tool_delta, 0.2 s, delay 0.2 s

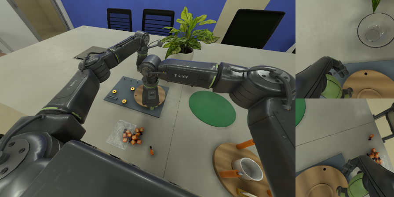R 20 415 336, -11 81 58, 14 59 -80, 34, tips 15 23 125, 24 71 126, 6 72 125, -10 40 66, -22 39 59. L -10 418 538, 10 80 -59, 13 -60 -79, 34, tips 15 -22 125, 23 -72 125, 6 -71 125, -10 -40 66, -22 -39 60. Base. Head 20 50. Camera 509, 0 77 64, 100 0 0

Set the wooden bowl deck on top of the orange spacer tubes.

R503504504500500500501t500500500i500500499m500500500r500500500l500500500 L503499505t500500499i500500500m500500501r500500500l500500500 B500500500
